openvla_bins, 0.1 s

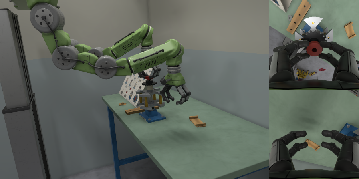R 193 64 1033, 9 96 26, -69 -13 71, 36, tips 18 -26 130, 18 26 130, -18 27 131, -18 -26 131. L 82 -64 1232, 9 96 25, 85 6 -52, 26, tips 18 22 131, 18 -20 131, -18 -19 130, -18 20 131. Base. Camera 485, -8 -97 -25

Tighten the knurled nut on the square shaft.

128 128 128 128 128 128 73 128 128 128 128 128 128 128 128 128 128 128 128 128 128 128 130 147 133 56 128 129 128 128 126 128 128 126 128 128 129 128 128 128 128
